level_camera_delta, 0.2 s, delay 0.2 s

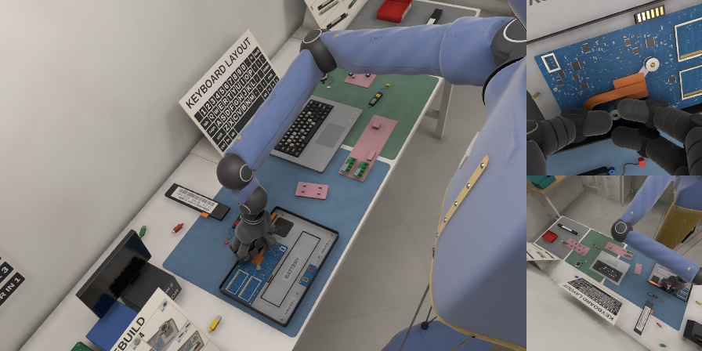R -202 1215 730, -14 99 5, -78 -8 -62, 1, tips 0 -14 159, 15 12 160, -15 8 159. Base. Camera 1239, -11 77 63, 99 14 0

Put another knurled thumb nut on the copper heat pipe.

R504502503492581500499t500502499i500496499m500500500 B500500500
